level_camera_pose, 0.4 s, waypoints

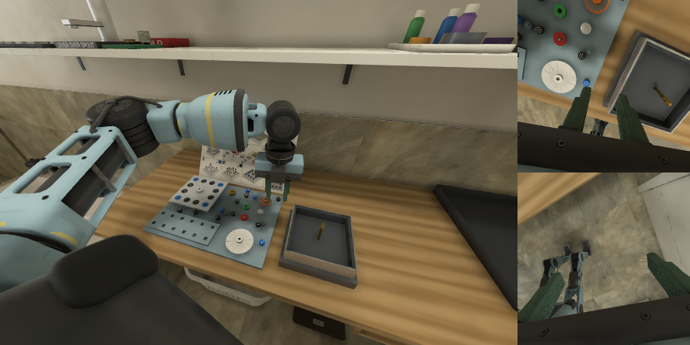R 447 203 -101, 0 100 0, 85 0 -53, 110. L 50 341 365, 1 100 0, 99 -1 -15, 34. Base. Head 32 36. Camera 518, 0 59 81, 100 0 0
R612551225500600500585500447110 L512585341501600500599499485034 B500500500 E500500

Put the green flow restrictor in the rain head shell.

L491605367501600500600499506034
